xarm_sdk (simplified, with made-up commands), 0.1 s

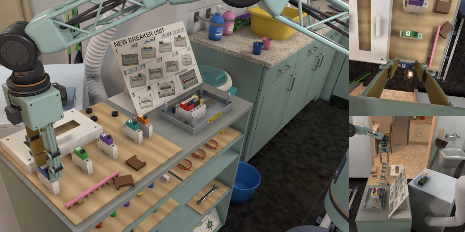R 727 770 919, 0 0 -100, -100 0 0, 62. Base. Camera 84 1038 1511, 52 -65 -55, -75 -65 6
arm.set_servo_cartesian([727.0, 770.4, 918.8, -179.9, 0.1, -89.9])
arm.set_gripper_position(300)
base.move(0.0, 0.0, 0.0)

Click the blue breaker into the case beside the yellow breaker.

arm.set_servo_cartesian([727.0, 770.3, 918.9, -179.9, 0.1, -89.9])
arm.set_gripper_position(150)
base.move(0.0, -0.2, 0.0)
